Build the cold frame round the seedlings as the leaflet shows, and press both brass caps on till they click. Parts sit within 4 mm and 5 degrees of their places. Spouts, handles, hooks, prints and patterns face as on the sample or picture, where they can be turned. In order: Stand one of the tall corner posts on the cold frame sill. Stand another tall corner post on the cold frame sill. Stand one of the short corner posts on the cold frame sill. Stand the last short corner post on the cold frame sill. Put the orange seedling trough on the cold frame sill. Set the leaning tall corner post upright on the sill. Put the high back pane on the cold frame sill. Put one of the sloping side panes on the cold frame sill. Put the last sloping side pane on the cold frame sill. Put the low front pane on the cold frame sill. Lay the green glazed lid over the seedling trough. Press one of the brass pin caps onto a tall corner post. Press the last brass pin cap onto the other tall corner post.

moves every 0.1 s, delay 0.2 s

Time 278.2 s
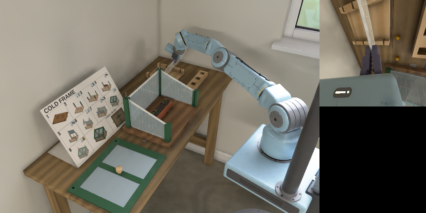C537 R519716653480590539583537457003e574666565

R503441484499501499500e511459491
R504447475498501498500
R502467468498500498500
R500488464498500497500
R500499463498501496500
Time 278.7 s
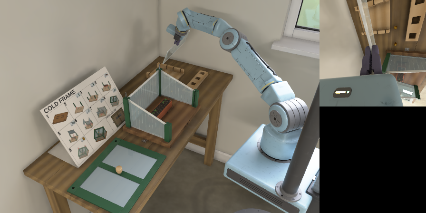C537 R522685645481590539583536457003e581641561

R500502455498501496500
R500503443497501495500
R500505437497500494500
R499506436496500494500
R499506436496501494500
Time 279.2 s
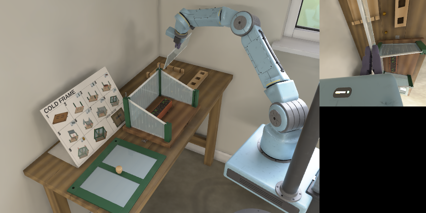C537 R521682622488592536584529455003e588619550

R500506435496501494500
R500506436497501494500e499479474
R500506436497501495500
R500505436496500495500
R500504436496500494500
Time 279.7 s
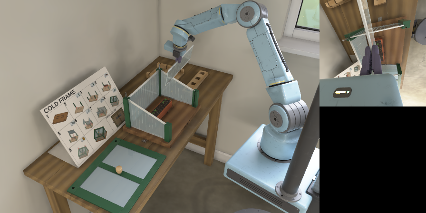C537 R521686584499595530586516452003e588602532

R500505436497501494500
R500506437497501495500
R501510444497501495500
R501516455497501496500
R500519472498500497500
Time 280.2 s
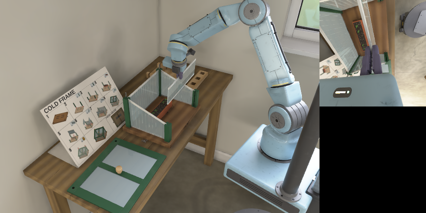C537 R521688553508596525587506451003e585596522

R500518489
R500512498
hold
hold
hold
